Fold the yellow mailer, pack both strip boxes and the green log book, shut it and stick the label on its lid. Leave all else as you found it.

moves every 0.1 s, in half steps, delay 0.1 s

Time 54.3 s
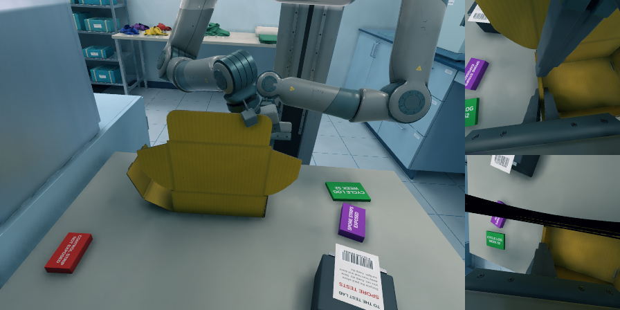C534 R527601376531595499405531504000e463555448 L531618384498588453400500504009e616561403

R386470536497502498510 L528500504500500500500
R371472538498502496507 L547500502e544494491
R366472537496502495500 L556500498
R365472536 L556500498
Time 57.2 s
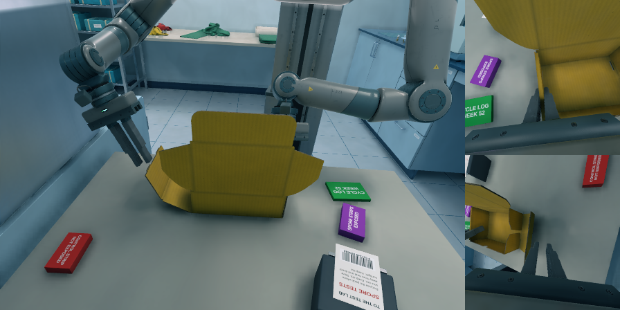C534 R451604388541590488409542504020e425534481 L542618384498588453400500504009e627560403

hold
R538504496498500484516
R569514492497500467534
R591528492496500455500
R590538494498500451492
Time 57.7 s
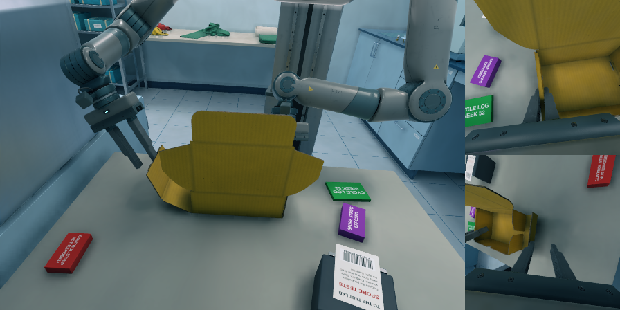C534 R455605387548587488413548504054e427535480 L542618384498588453400500504009e627560403

R586540496497500453500
R583532497498500458494
R582504498498500470500
R582474498499500480512
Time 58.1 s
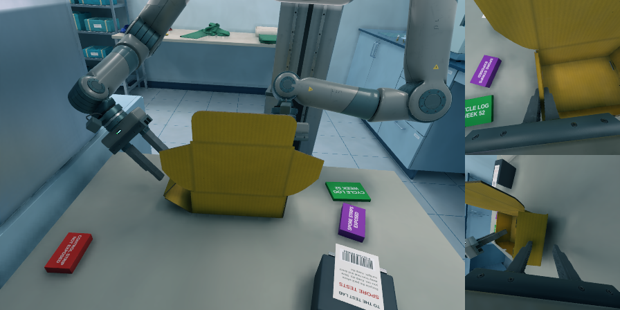C534 R469611386570571487429570503048e435543477 L542618384498588453400500504009e627560403

R586464496
R588472497499500497505
R576496497497504508500
R558512499494506517493e526520526
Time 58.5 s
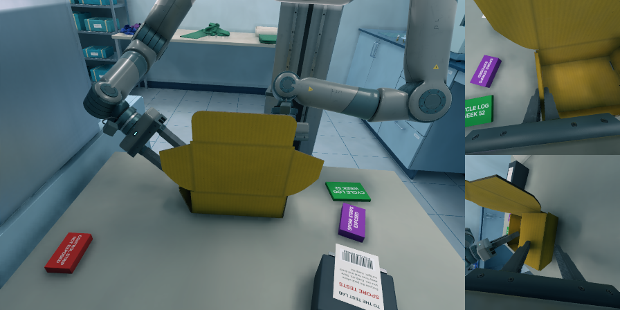C534 R484607386575564487435576503065e440547479 L542618384498588453400500504009e627560403

R534520498492510528500
R518520502491510537492
R506520502491510544500
R503518502490510546490
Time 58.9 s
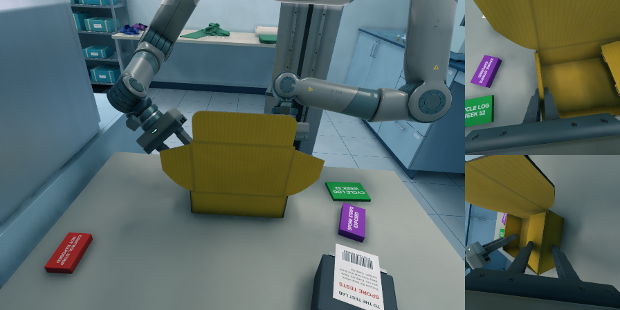C534 R489610386566573481426567503051e442548483 L542618384498588453400500504009e627560403

R499518502488508547500
R500516500487508546490
R497516501488506547500
R497514501487506546490
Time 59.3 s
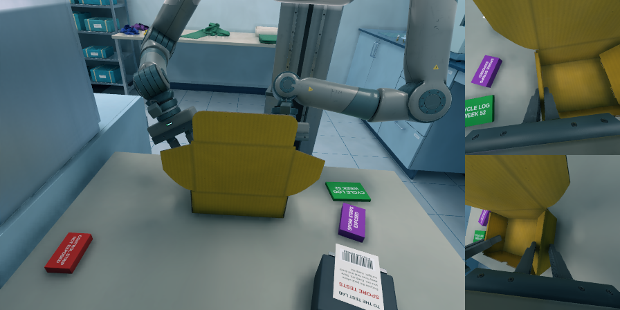C534 R489613386543586473411545503033e444549488 L543618384499588453400501504009e627560403

R494516501488504547490
R494514501487504546490
R492516502487502546490
R492514502486502543490
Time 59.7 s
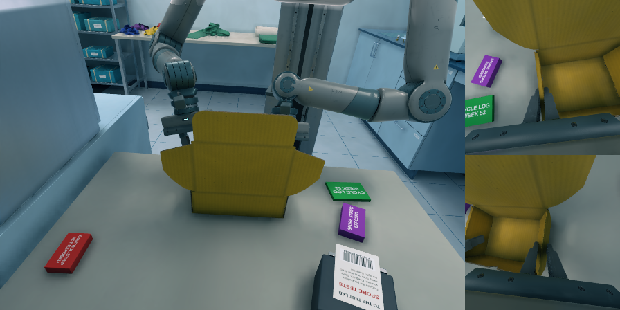C534 R488614386517592465402520504020e449552490 L543618384499588453400500504009e627560403

R492516502485502531500
R494518501484500518500
hold
hold
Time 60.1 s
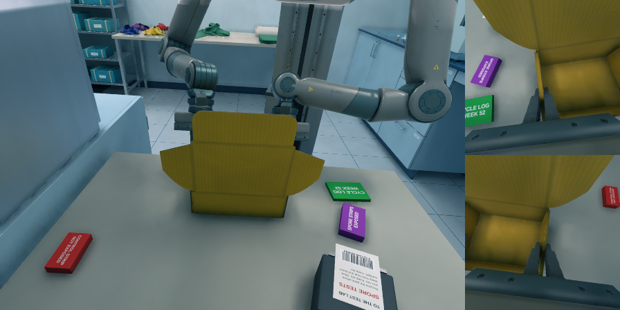C534 R487615386498590455400500504013e455555494 L542618384498588453400500504009e627560403

R498512503500500500490
R498510503500500500500
R501510503500500500497
hold
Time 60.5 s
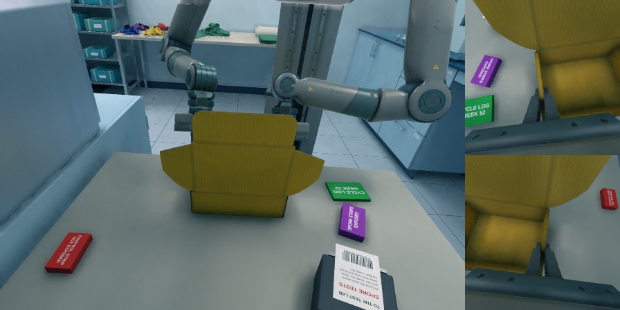C534 R486615385499588453400501504009e455555496 L542618384498588453400500504009e627560403

hold
R501508503
hold
R501508503
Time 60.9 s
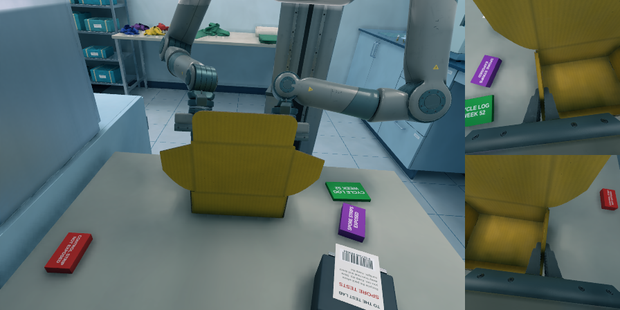C534 R486615385499588452400500504009e455555496 L542618384498588453400500504009e627560403

R501508503502500501500
hold
hold
hold
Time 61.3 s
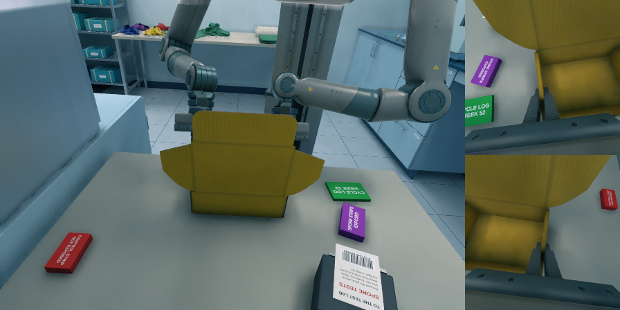C534 R486616385498588452400500504009e455555496 L542618384498588453400500504009e627560403

L500500500500500500517
hold
R501510503
hold
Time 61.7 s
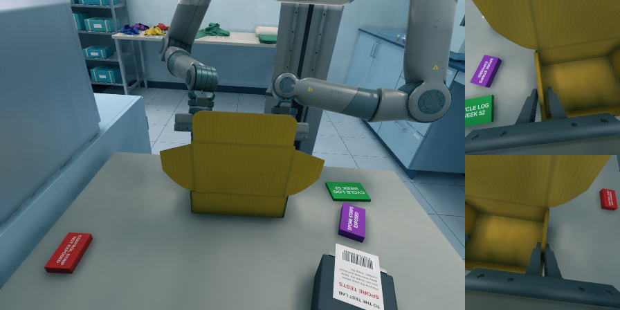C534 R486616385498588452400500504009e456555496 L542618384498588453400500504026e627560403

L502494501
L502468501
L502434501e496492483
L503406499e492490476
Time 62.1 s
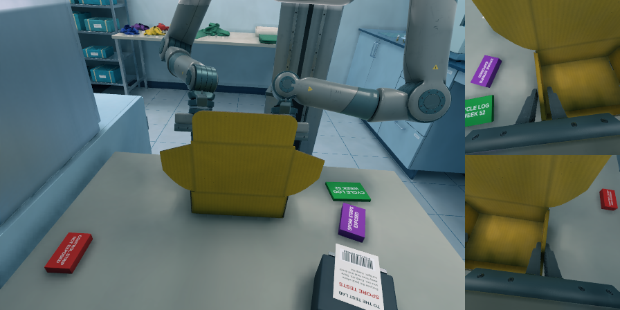C534 R486616385498588452400500504009e456555496 L542617384498588453400500504026e627560403

L498396499502500501500e482488472
L469410497508502505500
L429430495520504510491
L398458489526504515500
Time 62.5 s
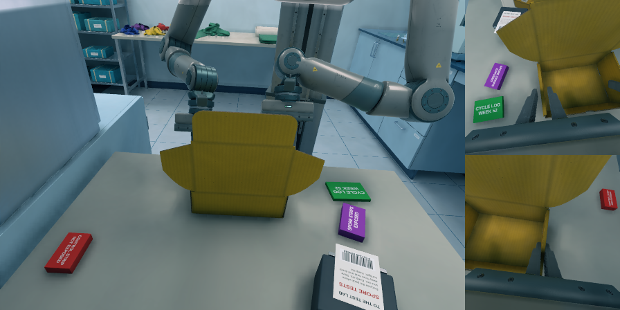C534 R486616385498588452400500504009e456555496 L541602384497589454400499504026e625558399

L380480482530504517488e422490481
L375496479531504518500e423486479
L375502476531504518490
L374504478532506521500
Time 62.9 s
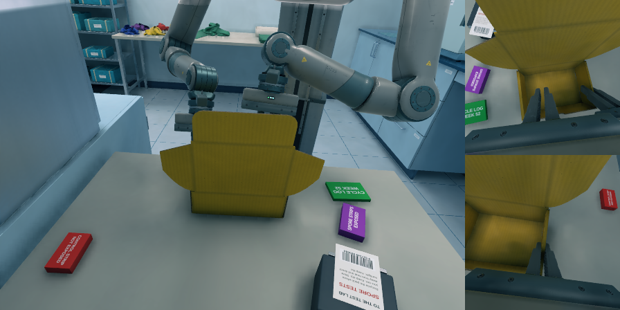C534 R486616385498588452400500504009e456555496 L523597381489594469401490506010e612557395

L375506479532506521500
L375514483532506521500
L379524488530504520500
L396528495527504517500e436482496
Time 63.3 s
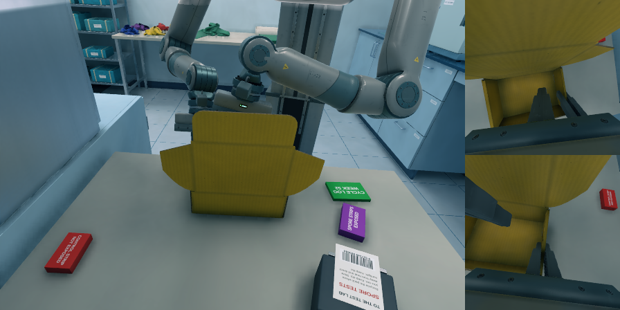C534 R486616385498588452400500504009e456555496 L502598377478597487403478506000e599554393

L419528500522502514500
L452526500512502510500
L477526502
hold
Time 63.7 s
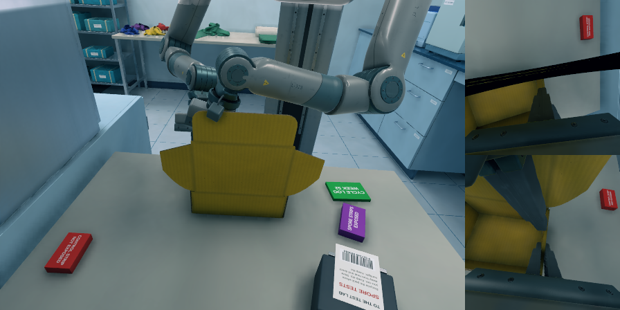C534 R486616385498588452400500504009e456555496 L487603376470595501405470504000e590551393

L502512501
R501512503 L502516501500500500500
R501516503 L502528501
R501518503 L502538501
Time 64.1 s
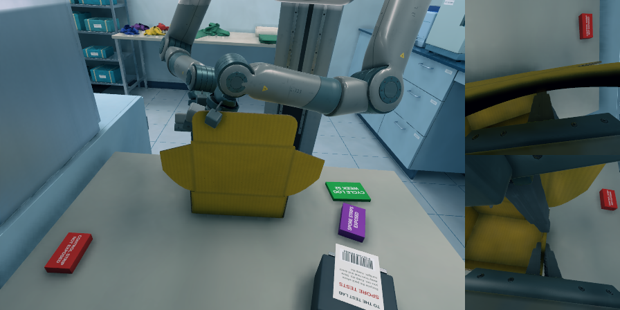C534 R486616385498588452400500504009e456555496 L486605376469595501405469504000e589552394

R501520503 L502546501
L502546501
R503514502
hold
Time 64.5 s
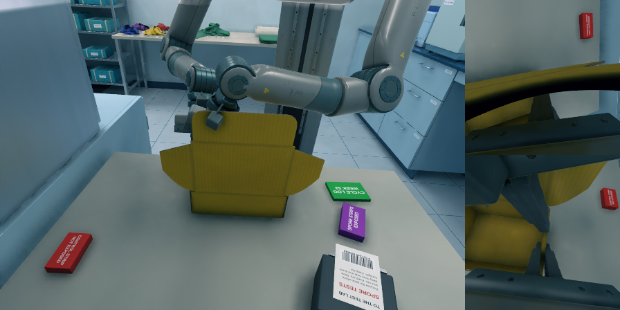C534 R486617385499588452400500504010e455555496 L486606376468595501405468504000e590552394

hold
hold
R503510502 L502508501
R502506504 L506478502
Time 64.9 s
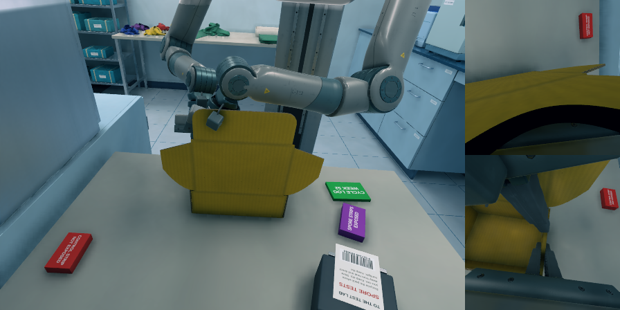C534 R486617385498588452400500504009e456555496 L486606376467595501406467504000e590552394

L523468505498500492500
R502506501 L544462509494500487500
R500504488 L576466516491498480500e526498486
R500504471 L597470520490498475500
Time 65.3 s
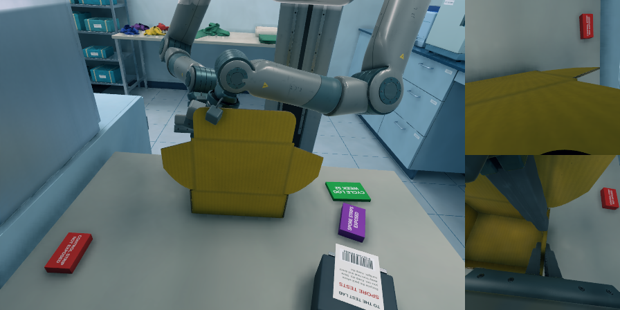C534 R486617385499588452400500504009e456555497 L488602377471596501404471504000e590552393

R498504448 L608472520490498472500
R496504433 L611472520489498469500
R495502423 L613472521489498469500
R496502426 L611470520489500469515e530498486
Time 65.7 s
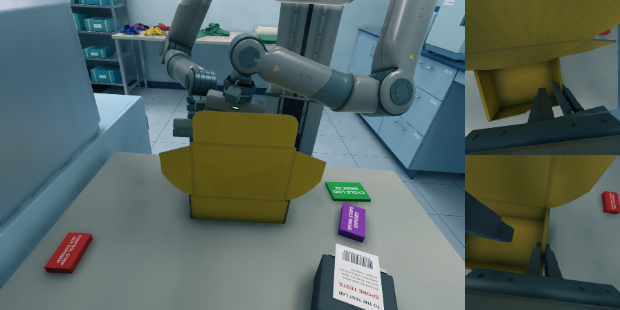C534 R486617379499588453400500503010e457556490 L505598380485599495401485504000e596553392

R497500434 L605464515491512477500e546484458
R499500450 L598460511494526487515e565464425
R501500469 L604480508499546494500e598444397
R501500487500502500516 L614504507499560497515e623428387
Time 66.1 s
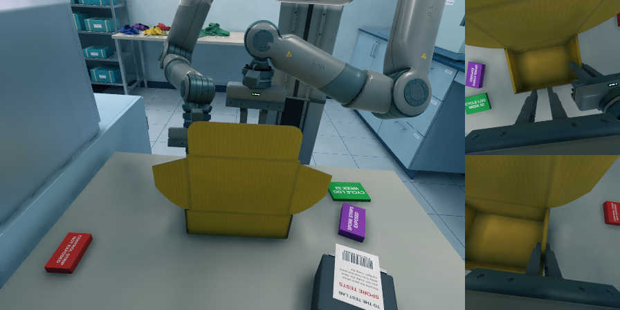C534 R485617368499588453400500503010e459558479 L521592383498599489400499510029e604551387

R500498496 L625528509501570498500e640430405
L631536511501574498514
R502498501499500502500 L630538513503576499500
R501492503 L630536513503576499515
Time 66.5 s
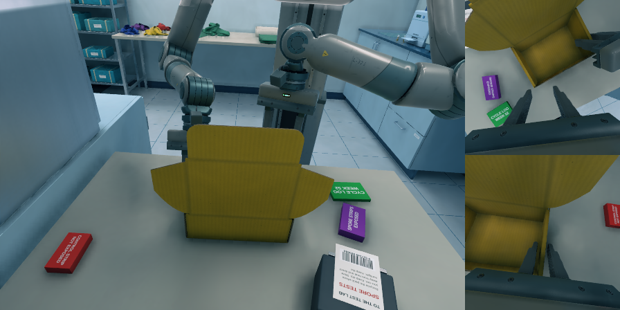C534 R485617366498589453400500504026e459558478 L540595384495599489410500544058e625541371

R501466503 L628536512501574498500
R499434502 L628538512501574498514
R500408500 L627538510501574498500e630434494
R499400502 L627538510501574498515e625430498
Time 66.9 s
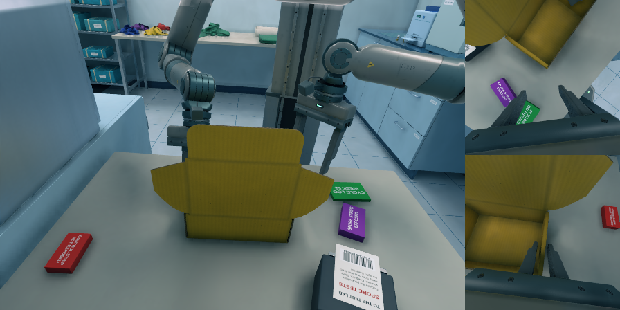C534 R485613366498588453400500504026e458557478 L561601386491599493437500578087e649533369

R484402502507500497500 L627536510500574500500e619426503
R463412505515500495500 L624536511500572500507
R436434506524498492500 L608530510500562500500
R417458511534498488500 L584524509500548500500
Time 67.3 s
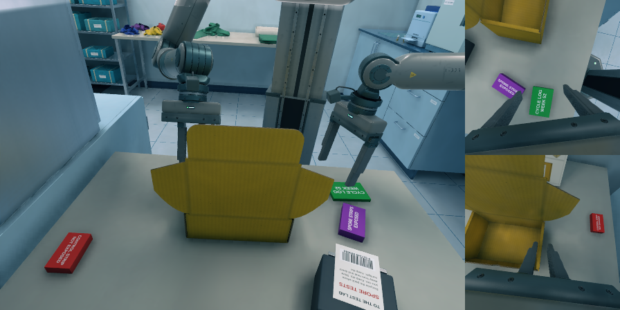C534 R483597366499589455400501504026e453555473 L582607388489599497475500597109e669521370

R406474513540496486500 L551514507500530500500
R401478512543498485500
R400478514543496485500
R403478514542498487500
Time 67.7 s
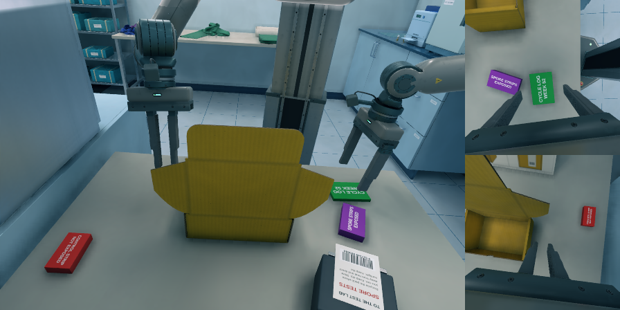C534 R469591367506597475400507503026e443547464 L593610389489599500497500600109e678515372

R418480513536498488500e452446442
R436482511527498491500e454446453
R462488507516498494500e465460470
hold
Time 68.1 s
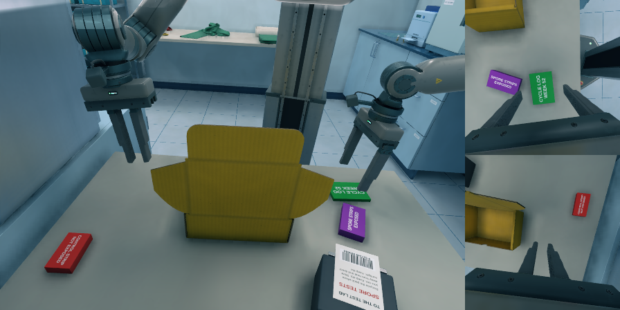C534 R455588369513599496401513504026e435539454 L593610389489599500497500600109e678515372

R495496504503500499500
hold
hold
hold
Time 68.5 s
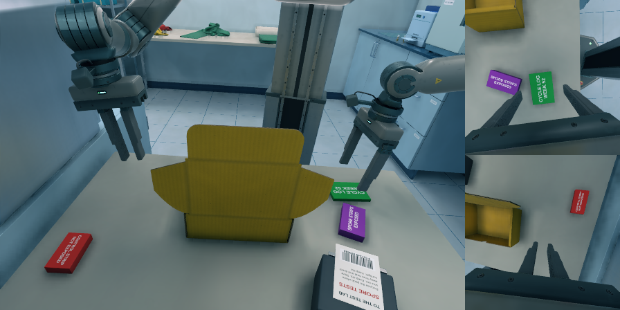C534 R452588369514599500401514504026e432536453 L593610389489599500497500600109e678515372

hold
hold
R499500502
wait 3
R501500503 L504522500500502500496
L507544500501506498500
L507562500501506498496
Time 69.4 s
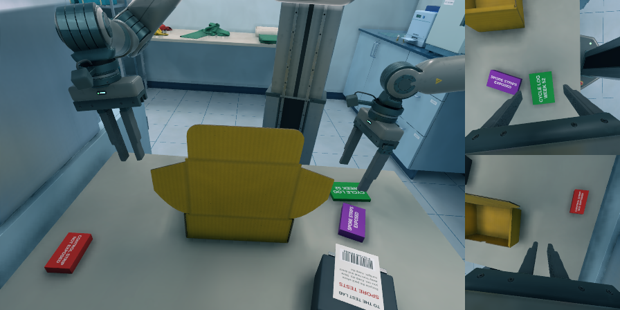C534 R452588369514599500401514504026e432536453 L593611389489599500497500600108e678515372

L506564499498504499496
L502556501498500499496
L502544501500500500495
L501526503
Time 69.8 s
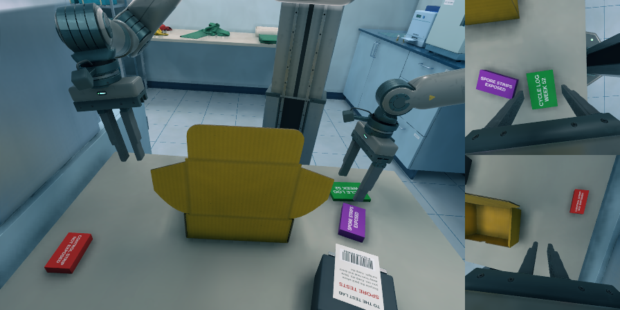C534 R452588369514599500401514504026e432536453 L594621389490600500499500600100e676519374

hold
L501504503
L499500502497500501496
hold
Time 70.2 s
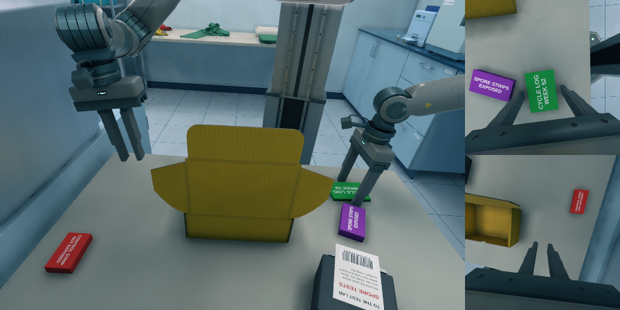C534 R452588369514599500401514504026e432536453 L594625389490599501499499600096e676520374

L501498503500500500496
L502498501500500500500
L502498501500500500496e495494492
hold
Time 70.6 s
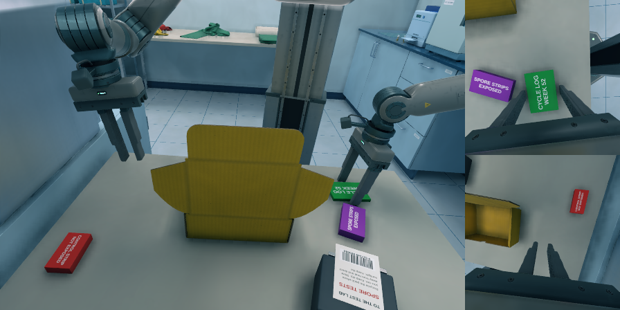C534 R452588369514599500401514504026e432536453 L594625389490599500499500600088e676521374

L500498500500500500496
hold
L500498500500500500496
hold
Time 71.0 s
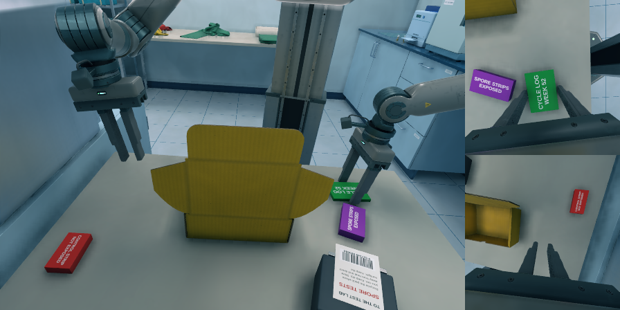C534 R452588369514599500401514504026e432536453 L594625389490599500499500600080e675520374

L501498503500500500496
hold
L501498503500500500496
hold
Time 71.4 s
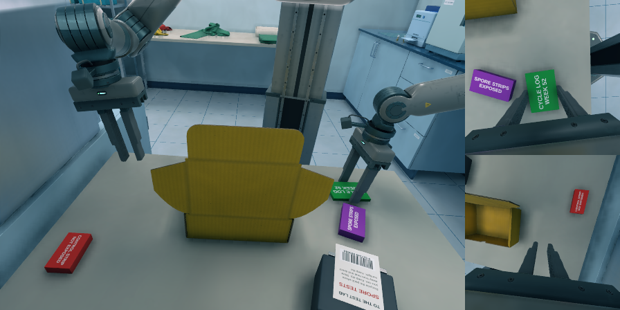C534 R452588369514599500401514504026e432536453 L594625389490599500499500600073e675520374

L499500502500500500496
L500500500500500500505
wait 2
L502472501
L501442503
L499404502
L496382502500498500500
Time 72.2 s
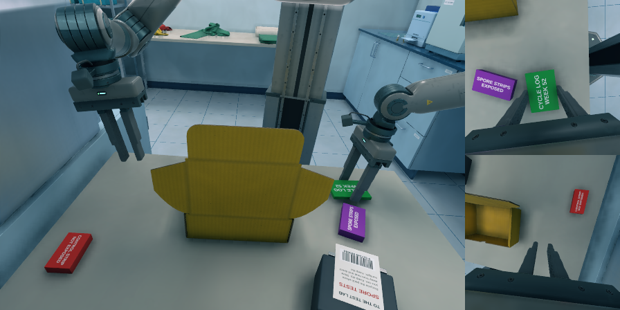C534 R452588369514599500401514504026e432536453 L594621389490599500499500600073e676519373

L479376496500492500500
L454386490500484500500e471476460
L419420478500466500500e431508455
L391456470500450500500e400536456
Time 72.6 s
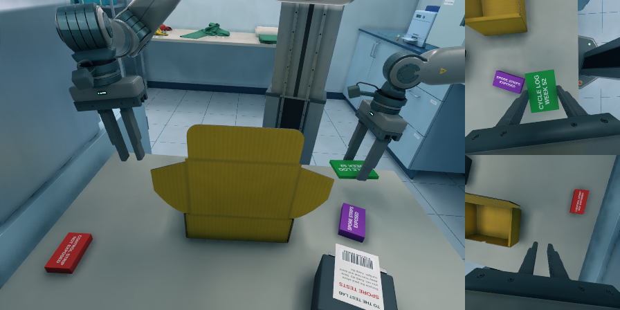C534 R452588369514599500401514504026e432536453 L591602388489599500495500600073e677512370

L371482464500438500500
L365494462500434500500
L365498465500434500500
L365500465499434502500
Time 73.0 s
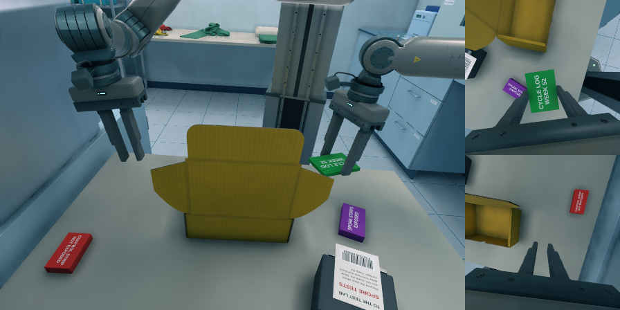C534 R452588369514599500401514504026e432536453 L572597382491600497465500594073e660520363

L368500465499434502500
L366498464497432501500
L366498464499432502500e363538506
L366498464499432502500
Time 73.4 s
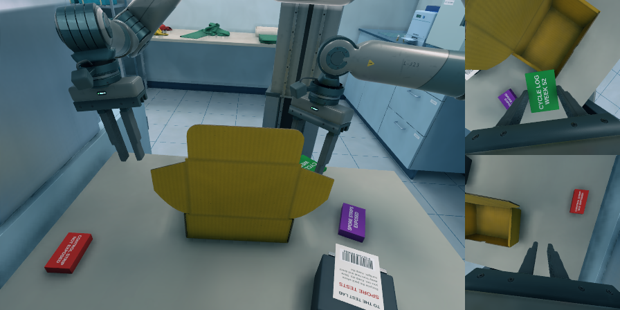C534 R452588369514599500401514504026e432536453 L547597375493600493429500571073e632531363

L369500463499434502500
L369498463499434502500
L370498466497434501500
L371502467497434501500
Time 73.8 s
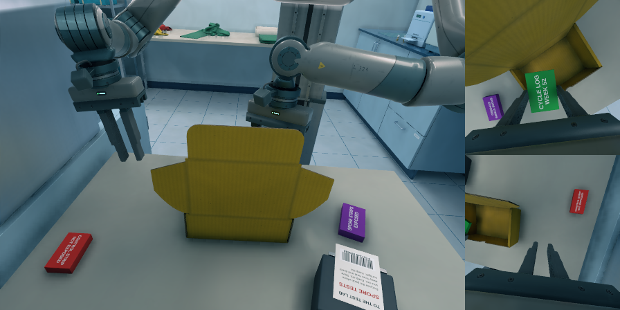C534 R452588369514599500401514504026e432536453 L528598369496600491410500543073e615534365

L382520469497442501500e370502535
L400544471499452502500e391500536
L435580479498470503500e427510539
L469606489e459520540
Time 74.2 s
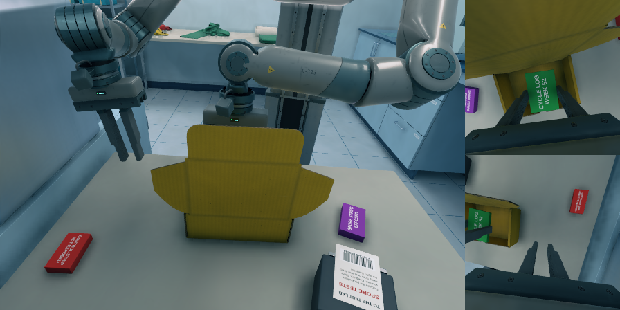C534 R452588369514599500401514504026e432536453 L507601363500600491400501510073e592535370

L493612496e482526539
L503600499e488524533
L506574499e490516522
L504550500500500500514e492510516
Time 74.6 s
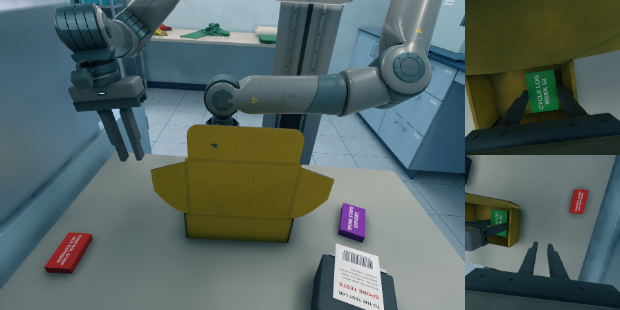C534 R452588369514599500401514504026e432536453 L503618361500600490400500503073e587539377

hold
L502510501
hold
hold
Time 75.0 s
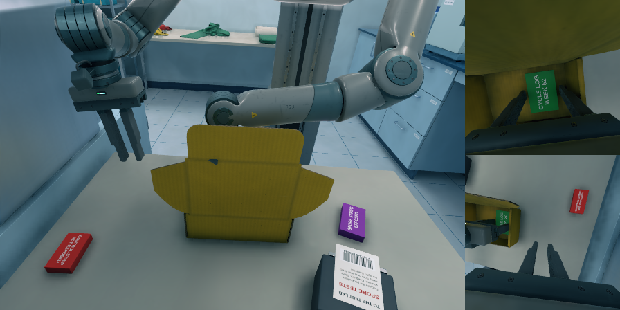C534 R452588369514599500401514504026e432536453 L503624361500600490400501503087e586540379

hold
hold
hold
L504496500
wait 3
